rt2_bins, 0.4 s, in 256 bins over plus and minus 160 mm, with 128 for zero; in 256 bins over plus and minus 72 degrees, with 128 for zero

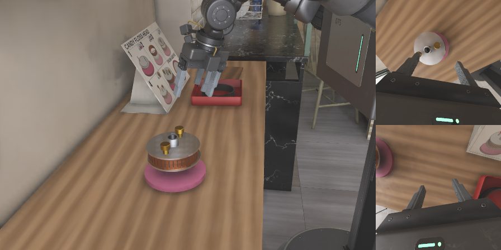R 527 -165 149, 34 7 -94, 20 -98 0, 66. L 570 98 231, 30 -7 -95, -87 -44 -24, 88. Base. Camera 629 941 562, -4 -89 -45, -100 7 -5

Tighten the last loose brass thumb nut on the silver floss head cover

1 128 128 128 128 128 128 102 128 128 128 128 128 128 51 128 128 128
